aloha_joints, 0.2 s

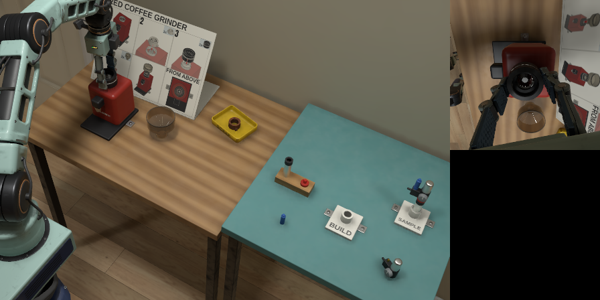R joints -28 56 -17 62 16 63 87, 636 213 961, 1 1 -100, 97 24 1, 58. Torso joints 417. Base. Camera -372 -720 2177, 58 29 -76, 49 -87 4
[-0.486, 0.976, -0.296, 1.090, 0.280, 1.105, 1.515, 0.42, 0.417, 0.000, 0.000, 0.000]

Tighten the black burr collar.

[-0.528, 0.998, -0.388, 1.074, 0.360, 1.132, 1.929, 0.35, 0.417, 0.000, 0.000, 0.000]
